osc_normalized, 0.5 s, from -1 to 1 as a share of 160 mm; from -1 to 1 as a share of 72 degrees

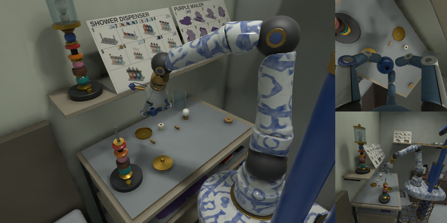R 517 60 273, 43 -7 -90, 22 -96 17, 35, tips 0 -32 133, 16 9 129, -22 14 132. Base. Camera -98 485 734, 65 -54 -54, -66 -75 -5

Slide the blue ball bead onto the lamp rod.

[-0.170, 0.771, 0.286, 0.002, 0.005, -0.025, 0.72, 0.000, 0.000, 0.000, 0.000, 0.000, 0.000, 0.000, 0.000, 0.000, 0.000, 0.000, 0.000]
